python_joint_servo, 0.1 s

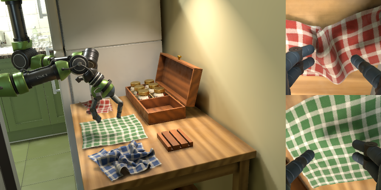R joints -12 -17 116 -17 -57 -156, 434 -178 78, 8 -1 -100, -99 14 -8, 63, tips 0 -41 145, 12 39 147, -12 39 147. L joints -23 -8 104 -38 -110 -74, 383 157 43, 0 -1 -100, -2 100 -1, 60, tips 0 38 145, 12 -39 147, -12 -39 147. Torso joints 705. Base. Camera 423 -1239 522, 14 93 -33, 98 -17 -7
right.servo_j([-0.205, -0.296, 2.027, -0.289, -1.000, -2.730])
right.gripper.move(0.063)
right.move_thumb(0.000, -0.041, 0.145)
right.move_index(0.012, 0.039, 0.147)
right.move_middle(-0.012, 0.039, 0.147)
left.servo_j([-0.409, -0.137, 1.808, -0.658, -1.916, -1.291])
left.gripper.move(0.060)
left.move_thumb(0.000, 0.038, 0.145)
left.move_index(0.012, -0.039, 0.147)
left.move_middle(-0.012, -0.039, 0.147)
torso.move(0.705)
base.move(0.000, 0.000, 0.000)

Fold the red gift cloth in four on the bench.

right.move_thumb(0.000, -0.040, 0.145)
left.servo_j([-0.405, -0.136, 1.776, -0.646, -1.909, -1.249])
left.gripper.move(0.055)
left.move_index(0.012, -0.038, 0.147)
left.move_middle(-0.012, -0.038, 0.146)
